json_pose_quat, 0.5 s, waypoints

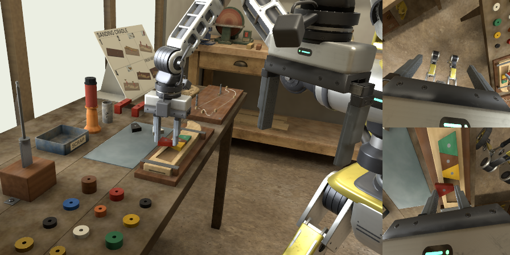R 310 -417 69, 0 0 -100, -62 78 0, 40. L 401 43 277, 0 0 -100, 0 -100 0, 110. Camera 752 280 439, -55 -74 -37, -82 58 7
{"right": {"position": [0.310, -0.417, 0.069], "rotation": [0.000, 0.331, -0.944, 0.001], "gripper": 0.040}, "left": {"position": [0.401, 0.043, 0.277], "rotation": [0.000, 1.000, 0.000, -0.001], "gripper": 0.110}}

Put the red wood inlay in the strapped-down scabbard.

{"right": {"position": [0.300, -0.404, 0.067], "rotation": [0.000, 0.268, -0.963, -0.001], "gripper": 0.030}, "left": {"position": [0.401, 0.044, 0.277], "rotation": [0.000, 1.000, 0.001, 0.000]}}
